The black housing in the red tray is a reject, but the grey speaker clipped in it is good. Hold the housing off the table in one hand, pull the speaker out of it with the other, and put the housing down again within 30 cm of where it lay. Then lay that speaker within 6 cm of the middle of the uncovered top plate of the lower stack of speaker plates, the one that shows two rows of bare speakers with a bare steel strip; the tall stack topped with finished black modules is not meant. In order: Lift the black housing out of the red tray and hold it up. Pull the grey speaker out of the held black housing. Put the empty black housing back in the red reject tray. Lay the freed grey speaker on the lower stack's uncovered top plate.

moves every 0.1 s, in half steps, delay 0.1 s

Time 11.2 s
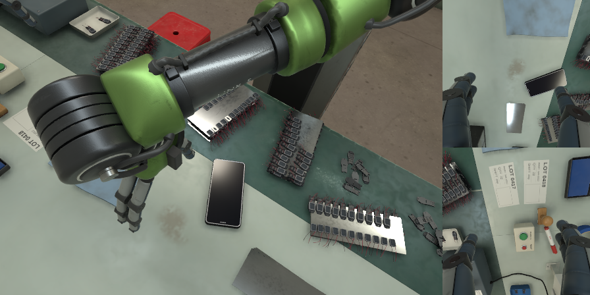C557 R393615387500600500444500417126t500425646i512574647m488574647e461538403 L485614305500600500556500583126t500575645i512426647m488426647e548533331

R503498501 L503498501
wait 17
R504498500t500501500i500499500m500499500 Lt500499500i500501500m500501500
R516504497t500509500i500491500m500491500 L505502502502502504500t500491500i500509500m500509500
R531512494t500512500i500488500m500488500 L509506505506506508500t500488500i500512500m500512500
R550524489t500511499i500489499m500489499 L513514509514510515500t500489500i500511500m500511500
R566532484498498501500t500510499i500490499m500490499 L518522514519516522500t500489500i500511500m500511500
R579536485t500511500i500489500m500489500 L523526516524520528500t500489500i500511500m500511500
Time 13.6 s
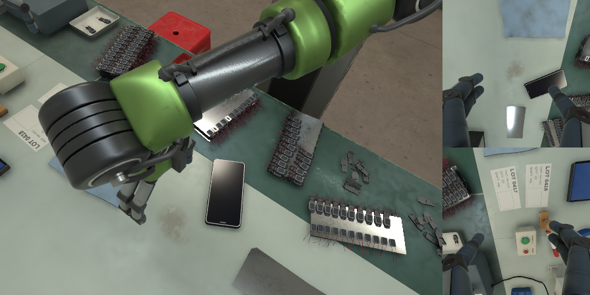C557 R399618386500600500444500417102t500440645i512559647m488559647e466540404 L486616306494600506560499580103t500561646i512441647m488441647e551535331

R584536485t500512500i500488500m500488500 L526528521529522533500t500489500i500511500m500511500
R585534488t500512500i500488499m500488499 L527528525531522536500t500489500i500511500m500511500
R587534492498500501500t500512495i500488494m500488494 L527524525530522539500t500489496i500511495m500511495
R588532494t500512489i500487488m500487488 L528520527528522540500t500489492i500511491m500511491
R591530496t500513485i500487486m500487486 L528516527526522541500t500487485i500513485m500513485
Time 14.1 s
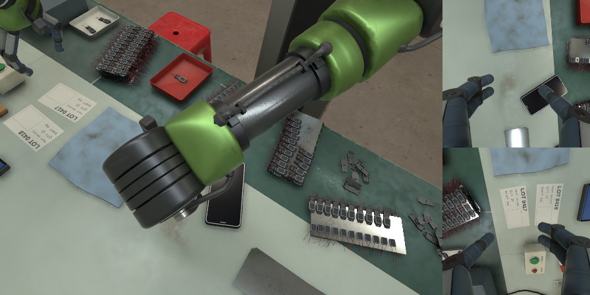C557 R415625384500600499444499417062t500459641i512538640m488538640e480545407 L490622311473592527572501570066t500542642i512460642m488460642e558538331

R592526498498498501500t500511489i500489490m500489490 L529512528524522542500t500488487i500512488m500512488
R592524503t500511494i500490495m500490495 L529508528523520544500t500489492i500511493m500511493
R592520507t500510498i500491499m500491499 L529504528521520545500t500490497i500510498m500510498
R593518509t500506500i500495500m500495500 L531500527520518546500t500494499i500506499m500506499
R593516513t500505500i500495500m500495500 L532498529520518546500t500495500i500505500m500505500
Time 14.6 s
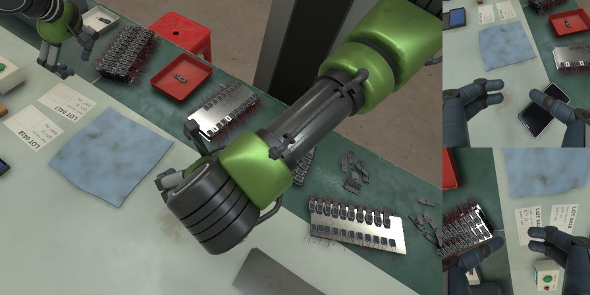C557 R433630384499600499445498416030t500476630i512523631m488523631e494548414 L495623317453576546579513560032t500526630i512476631m488476631e566542333

R592516516t500502499i500498499m500498499 L534496530518516547500t500498499i500502499m500502499
R591514519t500509495i500493497m500493497 L534492530517516550500t500492496i500506498m500506498
R592514521t500503498i500498499m500498499 L536490529515514550500t500497499i500502500m500502500
R591512523t500507497i500494498m500494498 L536486529513514551500t500492497i500506498m500506498
R591510528t500500502i500499501m500499501 L539486530511512550500t500500501i500501500m500501500
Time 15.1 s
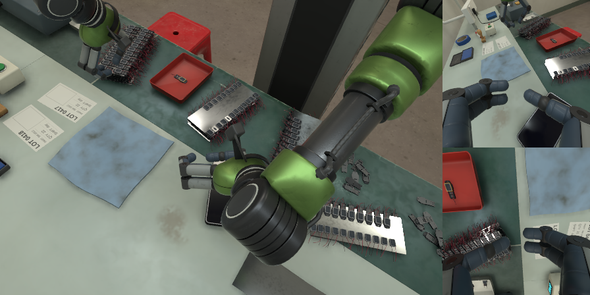C557 R450633387499600499445498416018t500483627i512518629m488518629e507548422 L501621323437551559577533554020t500519627i512481630m488481630e574544336

R588508531t500497503i500501502m500501502 L540484528509512551500t500502502i500499501m500499501
R587508534t500496503 L542482529509512551500t500504503
R588508536i500502501m500502501 L542482529507512552500i500498501m500498501
R587508538502502499500 L543480530504510551500
R584506542 L545480530503508552500
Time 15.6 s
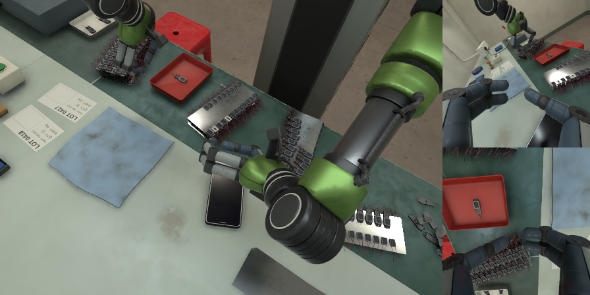C557 R467635394499600499445498417021t500480629i512519631m488519631e518546433 L509617329429524566566556550023t500521630i512481630m488481630e581546340

R583506545 L545480530501508553500
R580504548 L548480530499506554500
R579506551 L549482532497506555500
R568516545502502499500 L549482532496504553500
R556530540 L549482534494504552500
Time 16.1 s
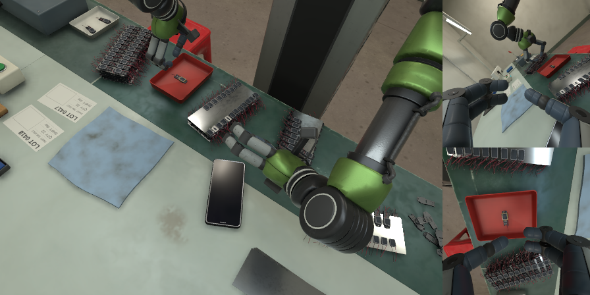C557 R483636403499600500444499417022t500480630i512519631m488519631e526542444 L518613335428499569544576547024t500521630i512480630m488480630e586548346

R536540525 L549484534492504553500
R520544515 L549486534489502552500
R507532506 L547488533488502550500
L543490530488500545500
R501506502 L534490526490500536500
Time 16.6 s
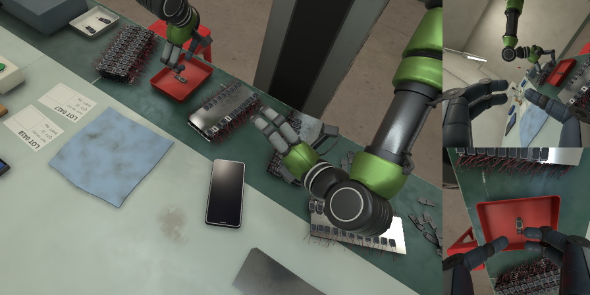C557 R487643406500600500444500417022t500480630i512519631m488519631e526541446 L527610341433480571516590541024t500521630i512480630m488480630e591548352

L526494518492500526500
L515496513496500515500
L508498507
hold
R500500500
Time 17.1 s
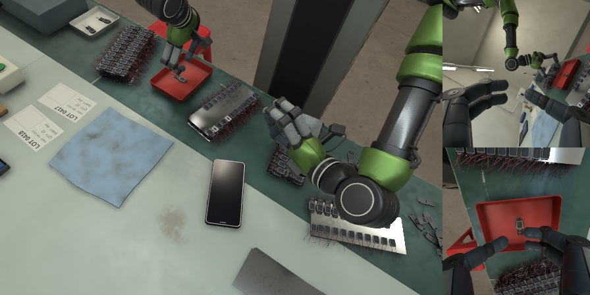C557 R487643406500600500444500417022t500480630i512519631m488519631e526541446 L530609344436474572505592538024t500521630i512480630m488480630e592549355

hold
hold
Rt500507506i500497504m500491503
Rt500509506i500510505
Rt500509505i500513505m500491502
Rt500509505i500512505m500491502
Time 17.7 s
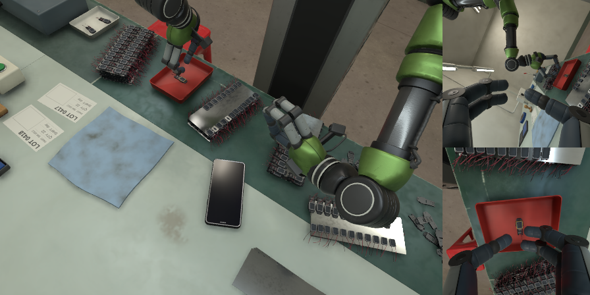C557 R487643406500600500444500417013t500488635i512526636m488511634e526541446 L531609344436474572505592538024t500521630i512480630m488480630e592549355

Rt500504505i500507504m500491501
Rt500499506i500505504m500494502
Rt500494507i500506504m500499504
Rt500495505i500506504m500502505
Ri500506503m500503505
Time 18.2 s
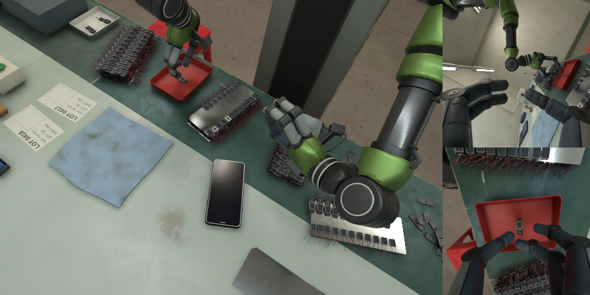C557 R487643406500600500444500417017t500487645i512537643m488505639e526541446 L530609344436474572505592538024t500521630i512480630m488480630e592549355

Ri500507503m500504505
Ri500507503m500505505
Ri500507502m500506504
Ri500507502m500504503
Ri500507502
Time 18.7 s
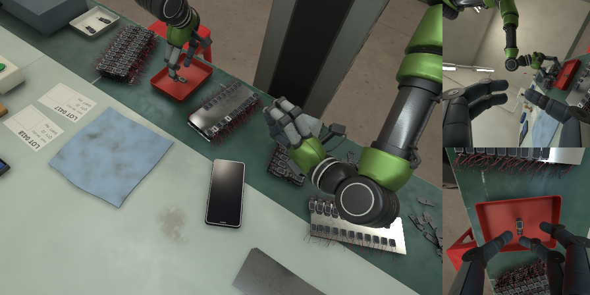C557 R487643406500600500444500417027t500486646i512548647m488512646e526541446 L530609344436474572505592538024t500521630i512480630m488480630e592549355

R500500500500498500500i500507501
R500500500500494500500i500507501
R498500501500490500500i500508501
R495500504500482500500i500507500
R494500505500474500500i500508500
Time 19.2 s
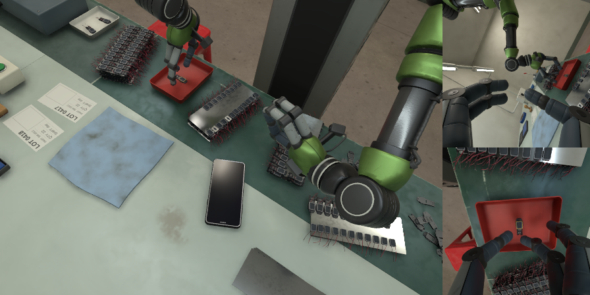C557 R487643406500600500447500415034t500486646i512560649m488513647e525541446 L530609344436474572505592538024t500521630i512480630m488480630e592549355

R492500506500466500500i500508499
R489500505500462500500i500508499
R489498505500460500500i500507499
R489498505500460500500i500506499
R489498505500460500500i500504499
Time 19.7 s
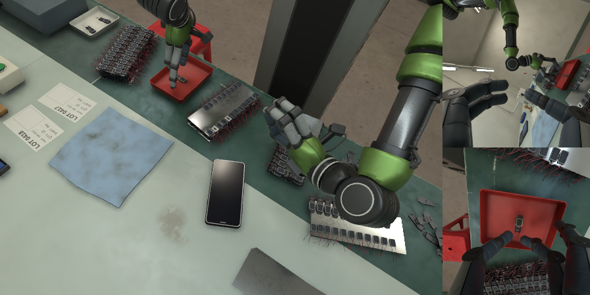C557 R485643407500600500470500405040t500486646i512572647m488513647e524541447 L530609344436474572505592538024t500521630i512480630m488480630e592549355

R489500505500460500500
R489500505500460500500
R490500507500460500500
R490500507500458500500
R490500507500460500500
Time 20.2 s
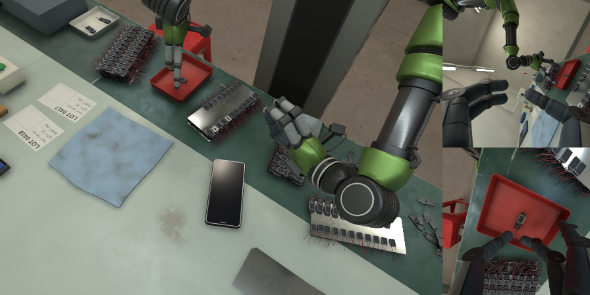C557 R483643408500600500497500400041t500486646i512574647m488513647e523541450 L530609344436474572505592538024t500521630i512480630m488480630e592549355

R489502505501460502500
R491506504501464502500
R493516503500474500500
R497526504
R498524501498494501500
